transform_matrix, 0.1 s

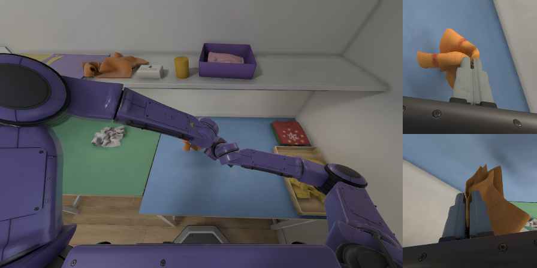R 518 -30 117, 68 33 -65, -69 58 -43, 9. L 523 40 201, 64 23 -73, 70 -57 44, 2. Base. Head 0 50. Camera 127 0 661, 64 0 -77, 0 -100 0
right matrix: -0.242 -0.689 0.683 0.518 -0.744 0.584 0.325 -0.030 -0.623 -0.429 -0.654 0.117; gripper: 0.009
left matrix: 0.315 0.697 0.644 0.523 0.792 -0.567 0.225 0.040 0.522 0.439 -0.731 0.201; gripper: 0.002
base: 0.000 0.000 0.000
head: 0.000 0.873

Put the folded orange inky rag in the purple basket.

right matrix: -0.205 -0.700 0.684 0.525 -0.836 0.489 0.249 -0.043 -0.509 -0.521 -0.685 0.116; gripper: 0.008
left matrix: 0.271 0.711 0.649 0.524 0.874 -0.464 0.144 0.038 0.403 0.528 -0.747 0.191; gripper: 0.000
